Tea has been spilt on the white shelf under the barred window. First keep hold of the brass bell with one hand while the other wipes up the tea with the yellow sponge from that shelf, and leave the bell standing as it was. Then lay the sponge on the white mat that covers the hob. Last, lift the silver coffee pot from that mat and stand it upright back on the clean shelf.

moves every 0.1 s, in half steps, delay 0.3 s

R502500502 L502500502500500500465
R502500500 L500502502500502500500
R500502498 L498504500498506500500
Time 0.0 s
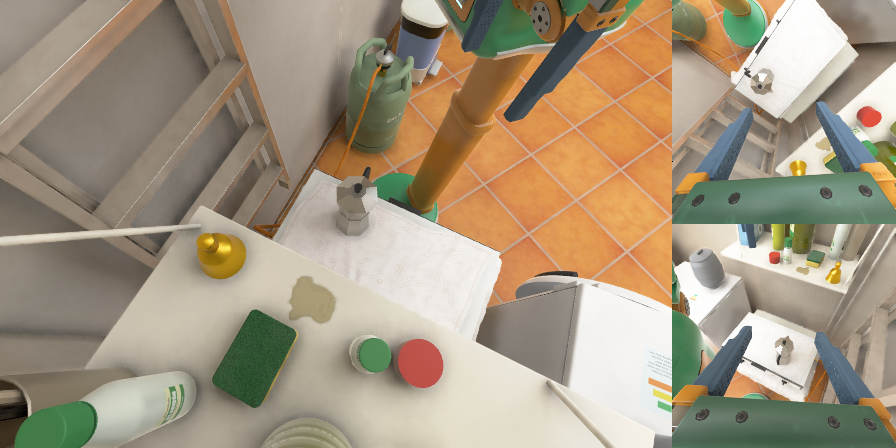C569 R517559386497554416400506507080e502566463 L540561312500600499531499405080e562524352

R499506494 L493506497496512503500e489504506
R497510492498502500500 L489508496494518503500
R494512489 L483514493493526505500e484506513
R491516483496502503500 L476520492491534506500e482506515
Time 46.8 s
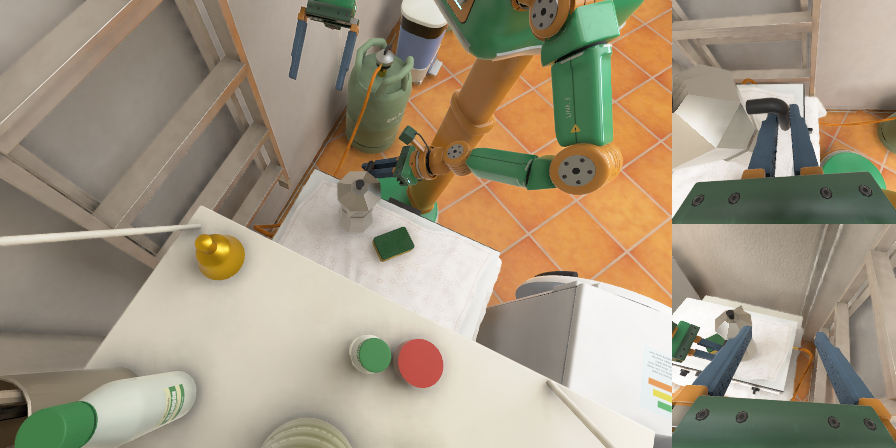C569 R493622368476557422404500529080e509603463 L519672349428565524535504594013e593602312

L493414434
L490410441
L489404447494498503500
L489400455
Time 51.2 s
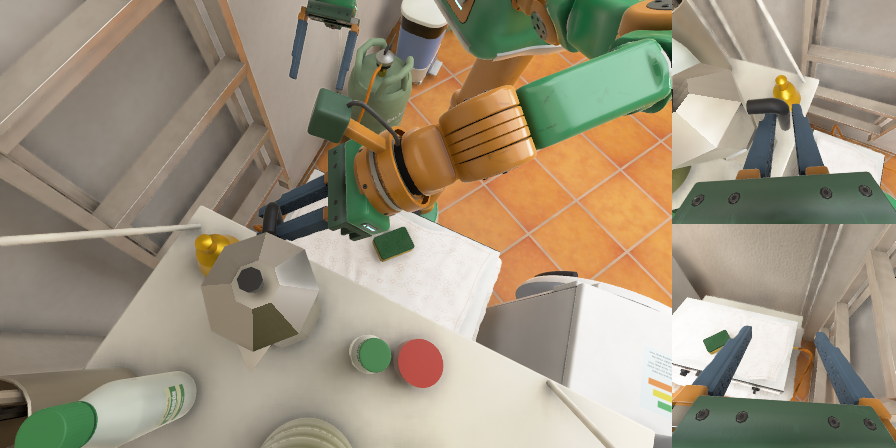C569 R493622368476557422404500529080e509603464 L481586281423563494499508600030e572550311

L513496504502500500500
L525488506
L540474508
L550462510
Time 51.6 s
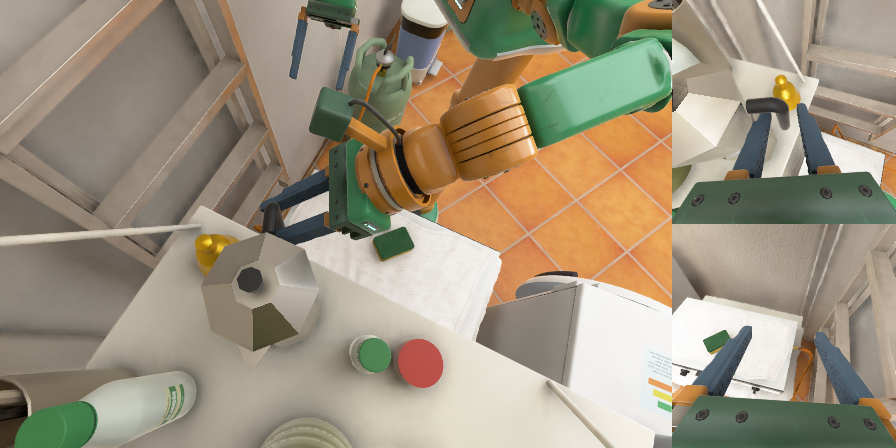C569 R493622368476557422404500529080e509603464 L481585281423563494499508600032e572550311

L557454511
L563450516498500498500
L571444523
L571444527500500498540
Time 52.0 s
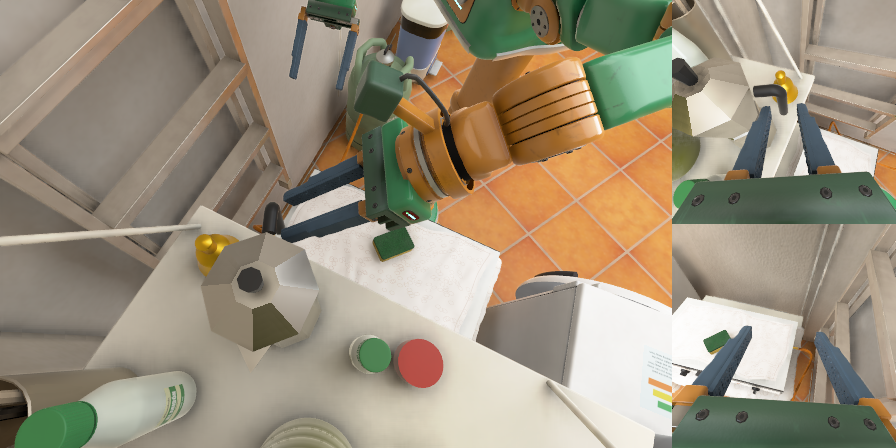C569 R493622368476557422404500529080e509603464 L490579282422563494499507600032e580549310

L563450526500500498540
L550462520500500498533
L533476515
L520486509
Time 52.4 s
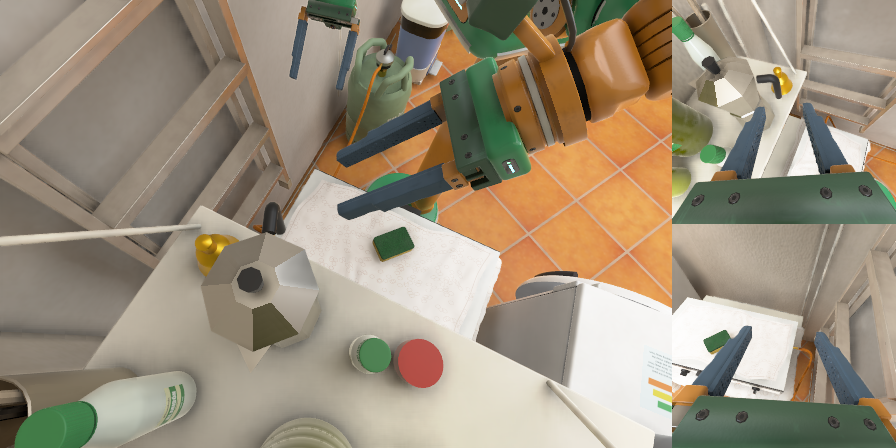C569 R493622368476557422404500529080e509603464 L504568286422563494499508600058e592548312

hold
hold
hold
hold
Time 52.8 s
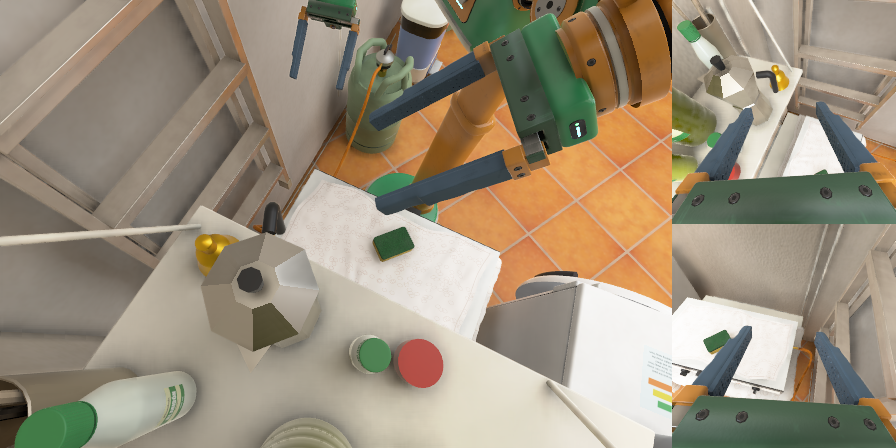C569 R493622368476557422404500529080e509603463 L510563289423563494499508600080e596548314

L503498506
hold
hold
hold
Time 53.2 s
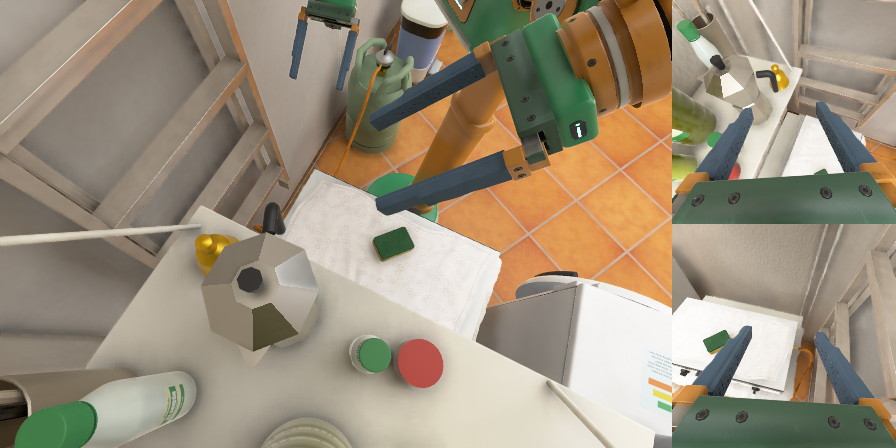C569 R493622368476557422404500529080e509603463 L510563289423564494499508600080e596548314

hold
hold
L503498506
hold
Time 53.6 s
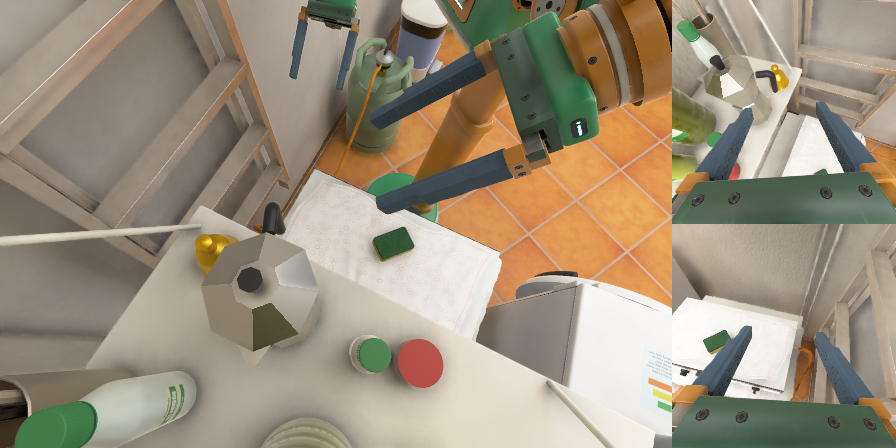C569 R493622368476557422404500529080e509603464 L510563289423564494499508600080e596548314

hold
hold
hold
hold
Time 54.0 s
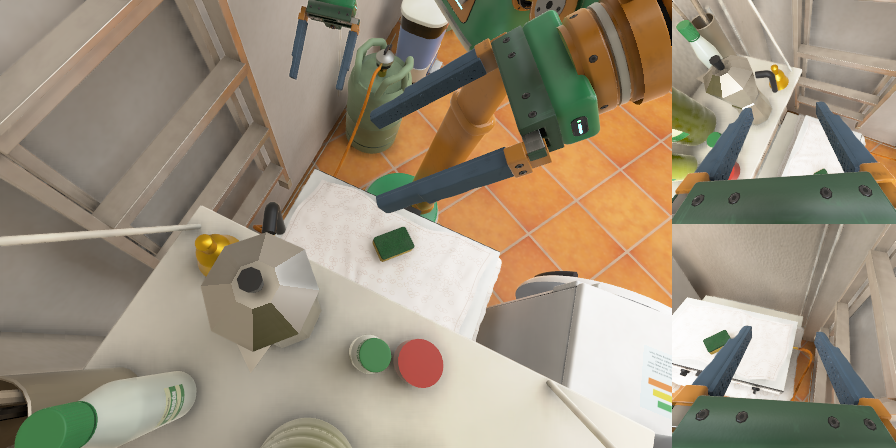C569 R493622368476557422404500529080e509603463 L510563289423564494499508600080e597548314

hold
hold
hold
hold
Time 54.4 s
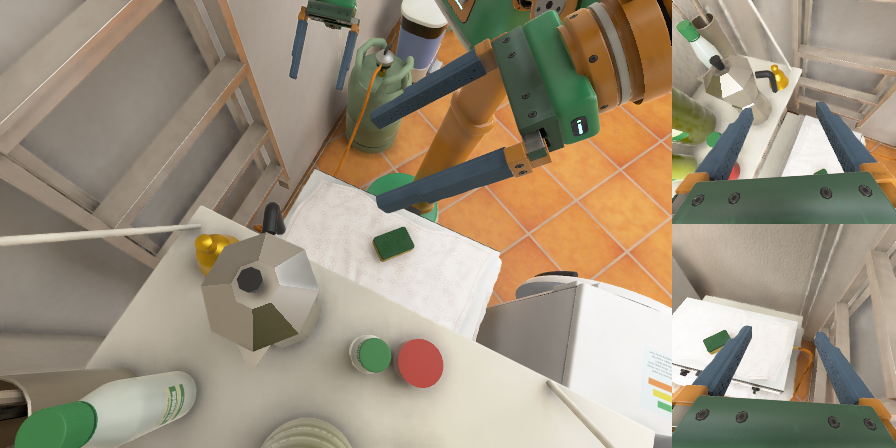C569 R493622368476557422404500529080e509603463 L510563289423564494499508600080e597548314

hold
hold
hold
hold
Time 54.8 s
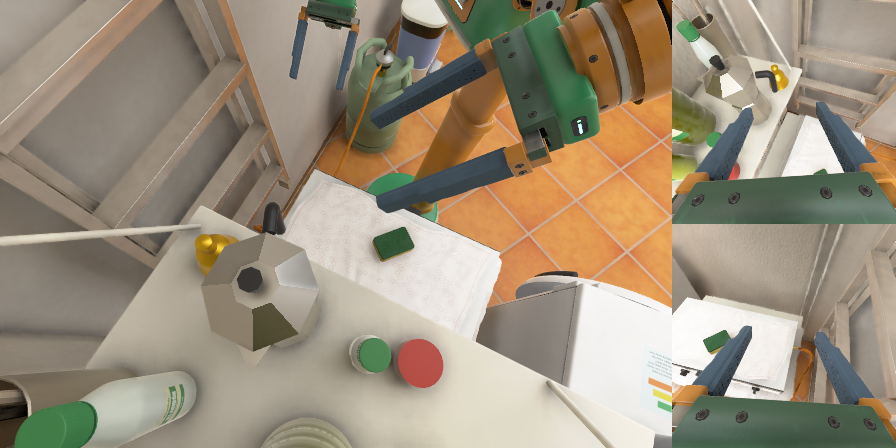C569 R493622368476557422404500529080e509603463 L510563289423564494499508600080e597548314

hold
hold
hold
hold
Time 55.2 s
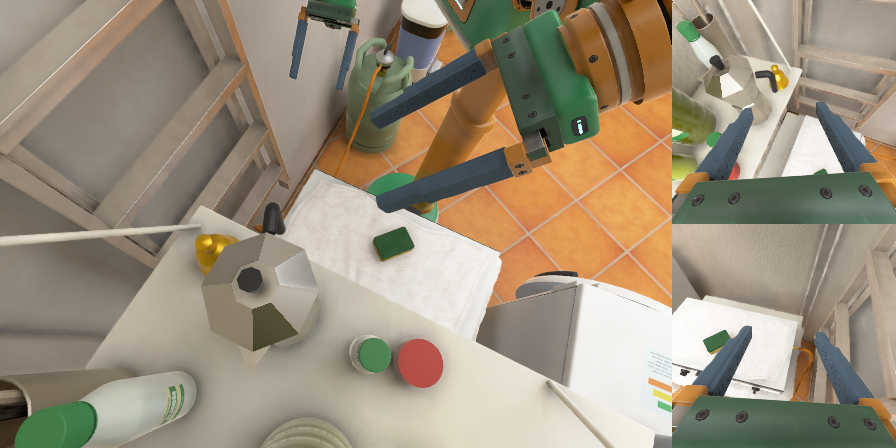C569 R493622368476557422404500529080e509603463 L510563289423564494499508600080e597548314

done
